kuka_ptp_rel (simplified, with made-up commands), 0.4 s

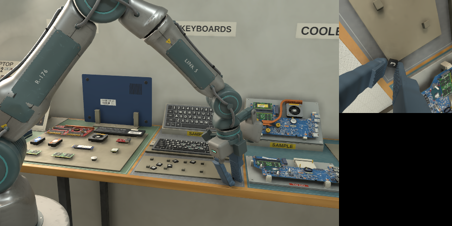R joints 36 30 104 10 31 64, 532 -338 12, 27 -9 -96, 92 -29 28, 18. Torso joints 27. Base. Camera -217 -658 427, 77 58 -27, 60 -80 2

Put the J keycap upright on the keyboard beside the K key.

PTP_REL {A1 0.00, A2 0.00, A3 -0.05, A4 -0.04, A5 0.12, A6 0.05}
GRIP(11.9)
